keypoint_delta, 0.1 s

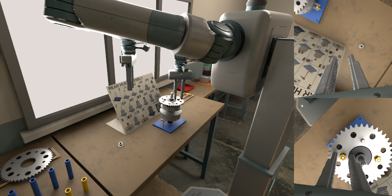R 194 394 924, 1 100 0, -100 1 3, 27. L -83 283 794, 0 100 0, -12 0 -99, 27. Base. Camera 579, 0 40 92, 100 -1 0

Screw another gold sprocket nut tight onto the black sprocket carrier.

R500484519499500508500499491 L500500499 B500500500
